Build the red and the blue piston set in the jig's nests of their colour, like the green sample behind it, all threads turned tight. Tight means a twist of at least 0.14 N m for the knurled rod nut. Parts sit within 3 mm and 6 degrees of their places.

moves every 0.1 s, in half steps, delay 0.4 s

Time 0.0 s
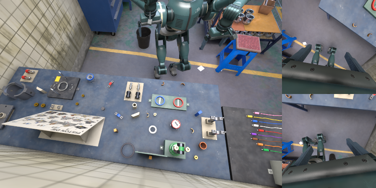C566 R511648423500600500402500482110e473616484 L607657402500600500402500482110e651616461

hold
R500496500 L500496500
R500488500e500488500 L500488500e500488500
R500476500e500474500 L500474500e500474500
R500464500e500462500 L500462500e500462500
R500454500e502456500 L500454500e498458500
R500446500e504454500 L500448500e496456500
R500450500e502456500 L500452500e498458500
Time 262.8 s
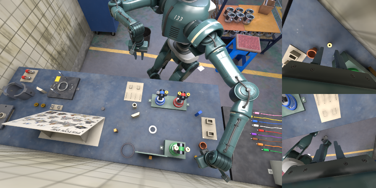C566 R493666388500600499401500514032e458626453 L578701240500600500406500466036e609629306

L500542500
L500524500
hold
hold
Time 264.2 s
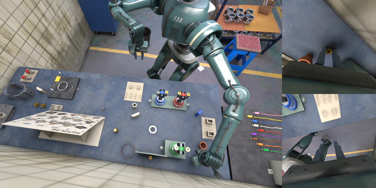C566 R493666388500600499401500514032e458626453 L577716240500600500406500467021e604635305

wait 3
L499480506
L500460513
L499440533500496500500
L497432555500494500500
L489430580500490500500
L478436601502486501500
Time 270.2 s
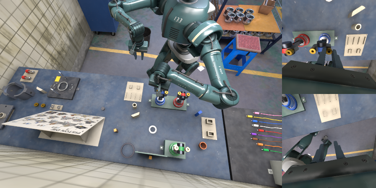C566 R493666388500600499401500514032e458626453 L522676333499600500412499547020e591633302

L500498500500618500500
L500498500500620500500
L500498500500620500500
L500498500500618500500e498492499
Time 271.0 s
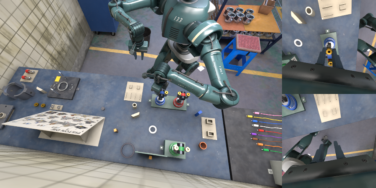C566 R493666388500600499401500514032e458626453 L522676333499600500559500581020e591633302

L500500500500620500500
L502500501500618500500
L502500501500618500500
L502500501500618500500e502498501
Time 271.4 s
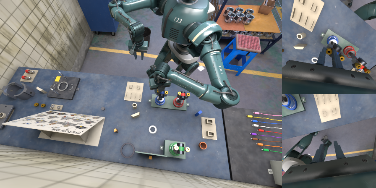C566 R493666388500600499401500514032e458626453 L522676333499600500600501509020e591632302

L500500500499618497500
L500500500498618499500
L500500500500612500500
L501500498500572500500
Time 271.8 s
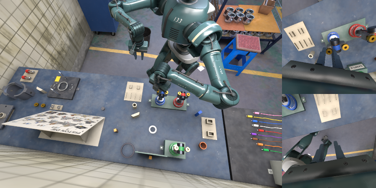C566 R493666388500600499401500514032e458626453 L522676333499600500571501430020e591633302

hold
L500500500500504500500
hold
L500500500500500500510
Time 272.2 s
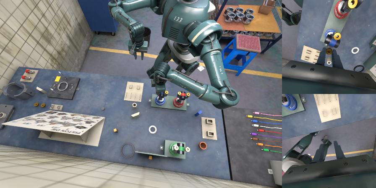C566 R493666388500600499401500514032e458626453 L522676333499600500488500401020e590633302

L500500500500500500508
hold
hold
L500500500500492500500
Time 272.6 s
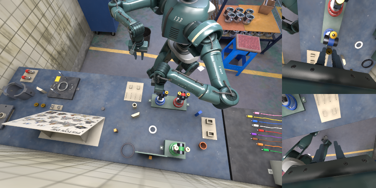C566 R493666388500600499401500514032e458626453 L522676333499600500484500401020e590633302

L500500500500454500500
L500500500500410500500e503496499
L500500500500388500500
L500500500500384500500
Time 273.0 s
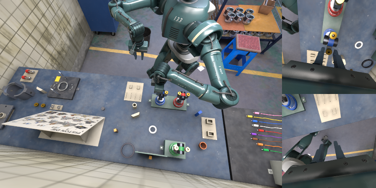C566 R493666388500600499401500514032e458626453 L522676333499600500484500401028e590633302

L500500500500384500500
L500500500500384500500
L500500500500382500500e500496500
L500500500500382500500
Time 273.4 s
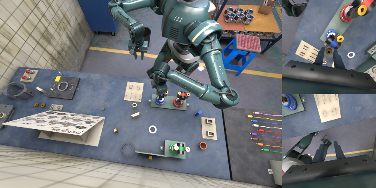C566 R493666388500600499401500514032e458626453 L522676333499600500546501411028e591633302

L500500500500384500500
L500500500500384500500
L500500500498384499500
L500500500500382500500e500498500
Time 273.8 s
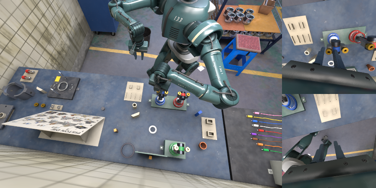C566 R493666388500600499401500514032e458626453 L522676333499600501594501465028e591633302

L500500500500382500500
L500500500500384500500
L500500500500384500500
L500500500500384500500e501492498
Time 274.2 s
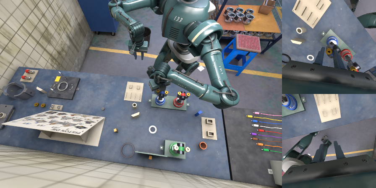C566 R493666388500600499401500514032e458626453 L522676333499600500583501556028e591633302

L500500500500384500500
L500498500500382500500
L500498500500382500500
L500500500500384500500
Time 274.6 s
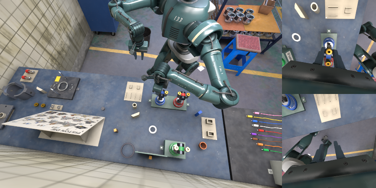C566 R493666388500600499401500514032e458626453 L522676333499600500513500599028e591632302

L500502500500384500500
L500502500500382500500
L500500500500382500500
L500498500500384500500
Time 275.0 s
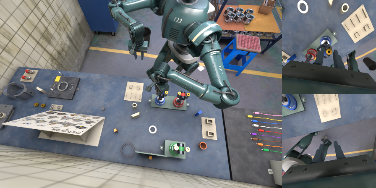C566 R493666388500600499401500514032e458626453 L522676333499600500443499582028e590632302

L500500500500384500500
L500500500500392500487e502496501
L500500500500430500500
L500500500499472502500
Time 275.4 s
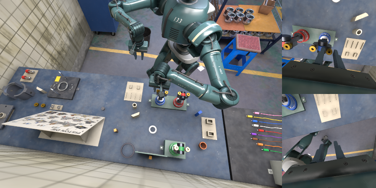C566 R493666388500600499401500514032e458626453 L522676333499600500401499511028e590633302

hold
L500500500500508500500
L500500500500548500494
L500502500500590500500
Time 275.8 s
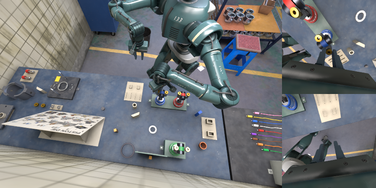C566 R493666388500600499401500514032e458626453 L522676333499600501417500444021e590632302

L500502500500612500500
L500502500500616500500
L500502500500618500500
L500502500500618500500e498492499
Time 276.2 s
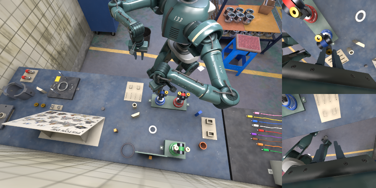C566 R493666388500600499401500514032e458626453 L522676333499600500412499453020e591633302

L500502500500618500500
L502502501501616498500
L502502501501616498500
L500502500500616500500
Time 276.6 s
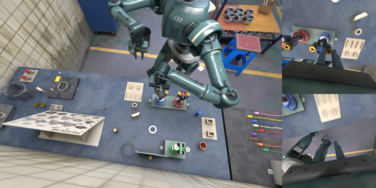C566 R493666388500600499401500514032e458626453 L522676333499600500410499543020e591632302

L501502498500618500500
L501502498500618500500
L501502498500616500500
L500502500498616499500
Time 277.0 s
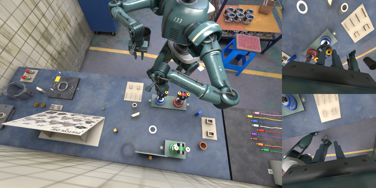C566 R493666388500600499401500514032e458626453 L522676333499600501472499596020e591633302

L500502500498616499500e498492499
L500502500500618500500
L501502498500618500500
L501502498500618500500
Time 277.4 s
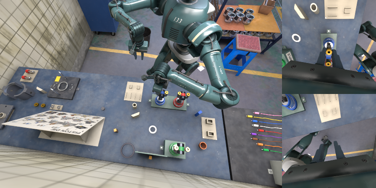C566 R493666388500600499401500514032e458626453 L522676333499600501544500590020e591633302

L501502498500616500500
L500502500500616500500
L500502500500616500500
L500502500500618500500
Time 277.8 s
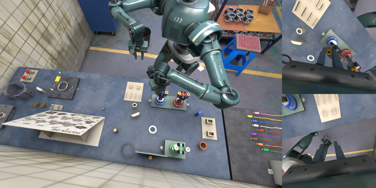C566 R493666388500600499401500514032e458626453 L522676333499600500599501515020e591632302

L501502498500618500500
L501502498500618500500
L500502500500616500500e500494500
L500502500500608500500
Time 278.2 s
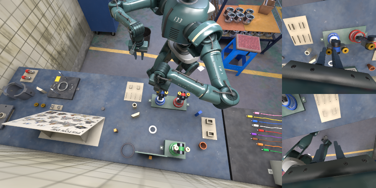C566 R493666388500600499401500514032e458626453 L522676333499600500584501445020e591633302

L500502500500570500500
L500502500500528500500
hold
hold
